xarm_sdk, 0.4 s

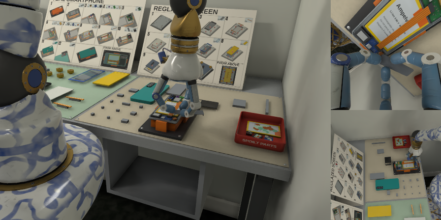R 351 -160 55, -1 1 -100, 54 -84 -2, 20, tips 0 -18 132, 16 9 132, -16 9 133. Base. Camera -152 -419 324, 78 46 -42, 52 -85 3
arm.set_servo_cartesian([351.0, -160.5, 54.6, -179.1, 0.3, 32.7])
arm.set_gripper_position(118)
arm.move_thumb(0.0, -17.8, 132.1)
arm.move_index(15.7, 8.8, 132.2)
arm.move_middle(-15.6, 8.6, 132.5)
base.move(0.0, 0.0, 0.0)

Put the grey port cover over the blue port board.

arm.set_servo_cartesian([334.1, -104.3, 48.2, -178.2, 0.8, 12.3])
arm.set_gripper_position(102)
arm.move_thumb(0.0, -17.1, 131.8)
arm.move_index(14.6, 8.4, 131.4)
arm.move_middle(-14.3, 8.5, 131.4)
base.move(0.0, -0.1, 0.0)
